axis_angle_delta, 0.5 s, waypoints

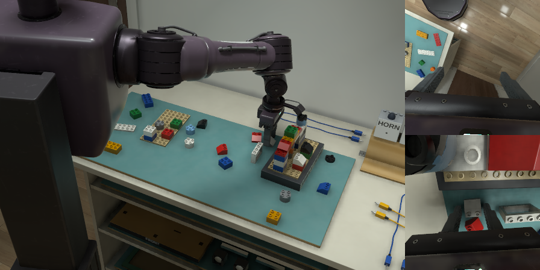R 508 -479 34, 0 -1 -100, -95 32 0, 42. L 433 352 456, 0 0 -100, 0 100 0, 110. Base. Camera -758 -415 991, 79 10 -60, 13 -99 1

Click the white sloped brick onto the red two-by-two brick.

right position: 0.0 0.0 0.9; rotation: -0.62 -0.78 -0.09 0.1; gripper: 0.0
left position: 0.0 0.0 0.0; rotation: -0.67 -0.73 -0.07 0.1
base: 0.0 0.0 0.0
